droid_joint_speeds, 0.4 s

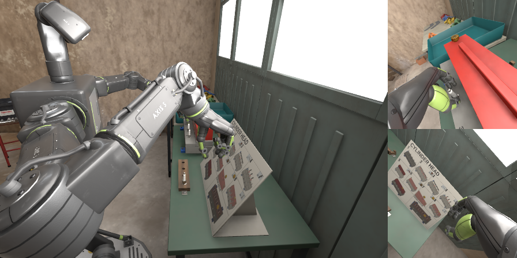R joints 103 80 -77 125 81 -84 44, 412 -327 1136, -1 0 -100, 100 1 -1, 25, tips 15 27 124, 24 67 126, 6 67 125, -10 40 66, -21 39 60. L joints 91 53 -109 85 51 -74 124, 588 412 925, 26 -7 -96, -26 -97 0, 30, tips 15 -25 124, 23 -69 125, 6 -70 125, -10 -40 66, -21 -39 60. Torso joints 446. Base. Camera 204 -732 1403, 32 86 -40, 94 -34 3

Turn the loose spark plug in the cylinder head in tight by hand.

[0.00, 0.00, 0.00, 0.00, 0.00, 0.00, 0.00, 0.74, 0.000, 0.000, 0.000, 0.000, 0.000, 0.000, 0.000, 0.000, 0.000, 0.000, 0.000, 0.000, 0.000, 0.000, 0.000, -0.01, 0.10, 0.01, -0.01, -0.01, 0.07, -0.09, 0.69, 0.000, 0.000, 0.000, 0.000, 0.000, 0.000, 0.000, 0.000, 0.000, 0.000, 0.000, 0.000, 0.000, 0.000, 0.000, 0.000, 0.000, 0.000, 0.000]
